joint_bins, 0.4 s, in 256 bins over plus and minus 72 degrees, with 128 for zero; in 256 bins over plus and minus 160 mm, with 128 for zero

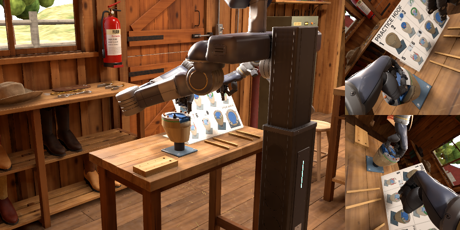R joints 89 46 -61 130 79 -90 -29, 370 -245 1018, 25 0 -97, 63 76 16, 0, tips 21 44 80, 17 48 125, 7 44 74, -10 40 66, -22 39 60. L joints 18 71 -79 113 45 -87 56, 409 -43 980, 0 0 -100, -86 52 0, 3, tips 18 -33 106, 18 -58 108, 7 -45 63, -10 -43 56, -22 -42 51. Torso joints 577. Base. Camera -748 1137 1394, 71 -66 -25, -69 -73 -1

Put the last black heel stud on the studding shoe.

128 128 128 128 128 128 128 0 128 128 128 128 128 128 128 128 128 128 128 128 128 128 128 132 126 126 127 130 135 118 0 128 128 128 128 128 128 128 128 128 128 128 128 128 128 128 128 128 128 128
